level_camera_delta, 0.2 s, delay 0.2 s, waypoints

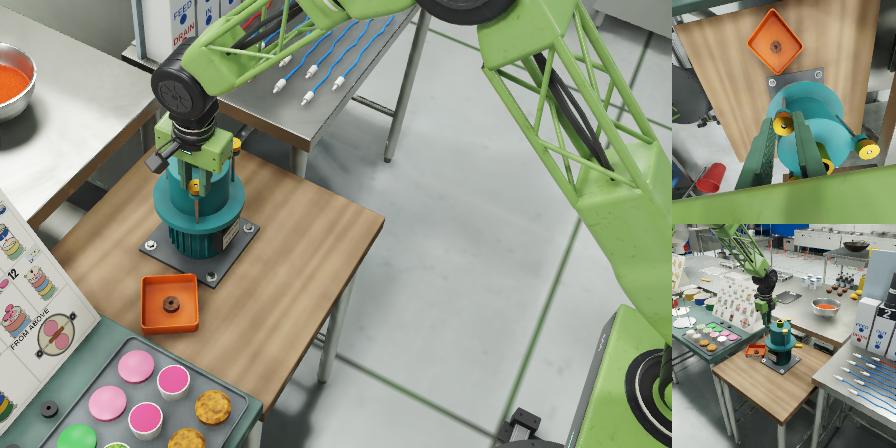R -115 956 802, 0 100 0, -93 0 38, 23. Base. Camera 1190, 10 78 62, 99 -12 0

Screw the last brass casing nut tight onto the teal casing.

R500499500500608500477 B500500500
